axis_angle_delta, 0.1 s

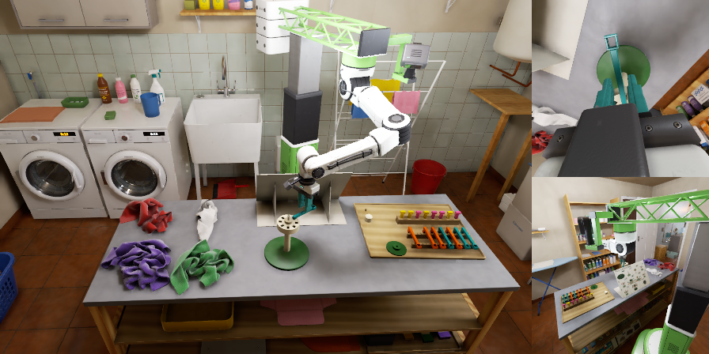R 592 -393 216, 0 0 -100, 97 24 0, 24. Base. Camera 1477 -1005 1074, -74 37 -56, 44 90 0

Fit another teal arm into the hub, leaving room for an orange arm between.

position: 1.2 2.6 0.5; rotation: 0.00 0.00 1.00 5.0
base: 0.0 0.0 0.0
